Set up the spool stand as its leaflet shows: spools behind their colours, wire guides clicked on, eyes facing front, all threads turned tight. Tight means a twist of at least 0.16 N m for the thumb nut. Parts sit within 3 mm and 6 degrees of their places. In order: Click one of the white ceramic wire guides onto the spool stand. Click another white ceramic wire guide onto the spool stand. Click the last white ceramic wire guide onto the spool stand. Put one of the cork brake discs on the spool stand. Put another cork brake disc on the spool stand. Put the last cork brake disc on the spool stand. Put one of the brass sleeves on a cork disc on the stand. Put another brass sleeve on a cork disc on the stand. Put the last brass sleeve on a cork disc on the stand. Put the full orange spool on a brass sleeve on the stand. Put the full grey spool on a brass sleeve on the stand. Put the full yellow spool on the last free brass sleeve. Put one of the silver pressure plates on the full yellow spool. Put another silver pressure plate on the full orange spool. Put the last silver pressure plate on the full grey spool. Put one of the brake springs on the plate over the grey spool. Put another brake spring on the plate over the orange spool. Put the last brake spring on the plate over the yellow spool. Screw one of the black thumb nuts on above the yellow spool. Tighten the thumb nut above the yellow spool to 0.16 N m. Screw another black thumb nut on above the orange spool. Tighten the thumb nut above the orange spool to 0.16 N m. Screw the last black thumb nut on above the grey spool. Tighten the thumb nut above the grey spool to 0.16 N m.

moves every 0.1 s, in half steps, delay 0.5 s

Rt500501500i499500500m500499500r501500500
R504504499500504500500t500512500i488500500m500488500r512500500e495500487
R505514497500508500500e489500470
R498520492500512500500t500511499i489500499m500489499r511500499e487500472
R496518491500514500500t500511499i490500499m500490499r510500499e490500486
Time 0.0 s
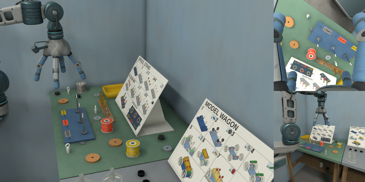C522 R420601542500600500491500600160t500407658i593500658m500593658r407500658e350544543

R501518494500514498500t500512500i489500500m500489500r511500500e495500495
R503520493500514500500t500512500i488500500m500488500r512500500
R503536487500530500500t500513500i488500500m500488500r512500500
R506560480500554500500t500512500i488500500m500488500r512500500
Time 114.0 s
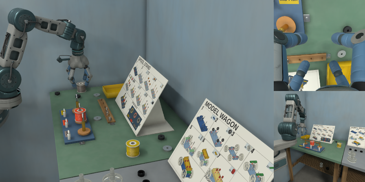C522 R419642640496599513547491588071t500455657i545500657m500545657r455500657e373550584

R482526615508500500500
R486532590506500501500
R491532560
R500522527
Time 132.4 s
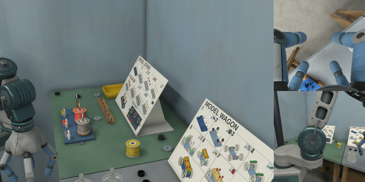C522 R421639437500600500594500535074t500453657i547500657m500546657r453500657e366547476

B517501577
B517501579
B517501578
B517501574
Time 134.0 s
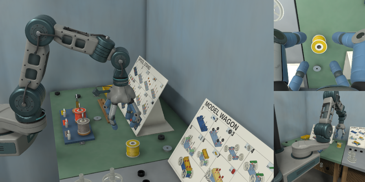C522 R483639519500600500548500588074t500453657i547500657m500546657r453500657e416547513

R526532506500498500500
R542550511
R548558511500496500500
R537556510
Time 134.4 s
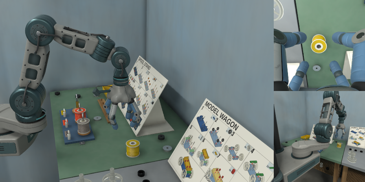C522 R483639519500600500548500588074t500453657i547500657m500546657r453500657e416547513

R522542505500498498500
R507522503
hold
R500500500
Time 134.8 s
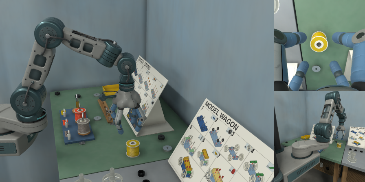C522 R489647520499600500547500588074t500453657i547500657m500546657r453500657e423550515

hold
R500502500
R500518500
R500538500
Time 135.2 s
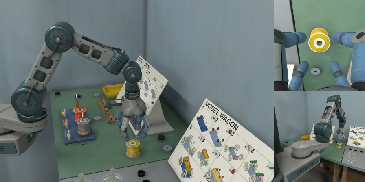C522 R494654521500600500546500589074t500453657i547500657m500546657r453500657e431554516

R502552500
R502556500
R500550500
R498538500
R498520500
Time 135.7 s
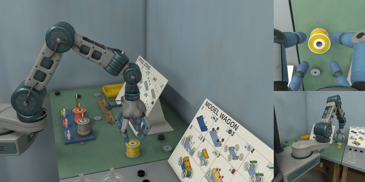C522 R494657521500600500546500589074t500453657i547500657m500546657r453500657e432554516

hold
hold
Rt500506500i494500500m500494500r505500500
Rt500512500i488500500m500488500r511500500
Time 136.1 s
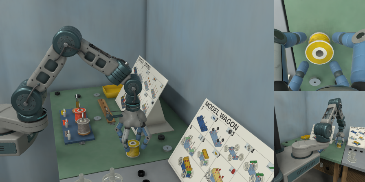C522 R494668521500600500546500589074t500453657i547500657m500546657r453500657e437558517

Rt500512500i488500500m500488500r511500500
Rt500511500i488500500m500488500r511500500
Rt500505500i495500500m500495500r509500500
Rt500499500i495500500m500500499r504500500
Rt500503499i495500498m500494498r503500499
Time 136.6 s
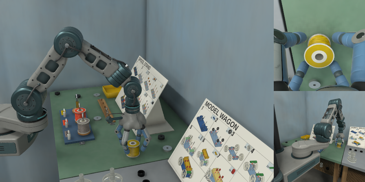C522 R494669521500600500546500589072t500454657i546500657m500545657r454500657e438558517

Rt500509497i488500496m500487496r509500497
Rt500513495i482500492m500480493r516500493
Rt500513495i481500492m500480492r518500493
R500494502r517500493
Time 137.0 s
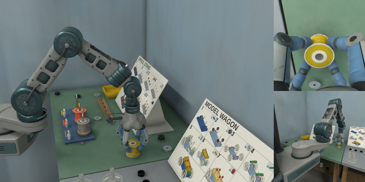C522 R494669521500600500546500589048t500467658i534500658m500534658r466500658e438558517

R496472509i482500493
R487448522
R467434551
R447430578
R435434598
R430442603
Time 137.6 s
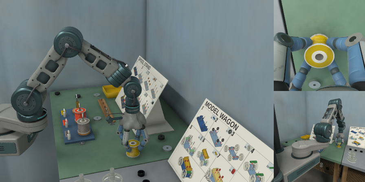C522 R494669522500600500546500589046t500468657i532500657m500533657r467500657e438558517

R426450604
R422456603
R417460602
R413464601
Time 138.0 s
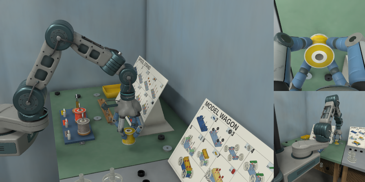C522 R487657531501600500546500589046t500468657i532500657m500532657r467500657e428552521

R411470601
R408472600
R408476600
R408478600
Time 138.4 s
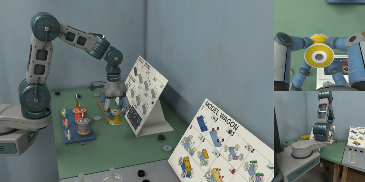C522 R472646553501600500546500589046t500468657i532500657m500532657r467500657e413546527

R409478602
R409480602
R411484603
R416490598
